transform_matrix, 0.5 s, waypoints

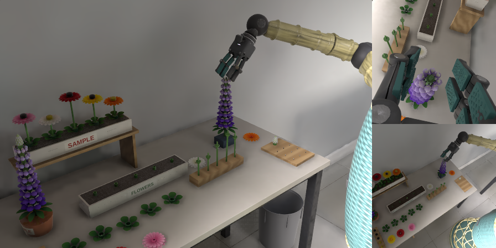R 725 -334 320, 29 64 -71, 91 -42 0, 50. Camera 155 1092 863, 42 -79 -45, -89 -46 -2
matrix: 0.295 0.909 0.293 0.725 0.643 -0.416 0.643 -0.334 0.706 -0.001 -0.708 0.320; gripper: 0.050

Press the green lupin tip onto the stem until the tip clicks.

matrix: 0.302 0.905 0.300 0.679 0.639 -0.425 0.641 -0.387 0.707 -0.002 -0.707 0.319; gripper: 0.040
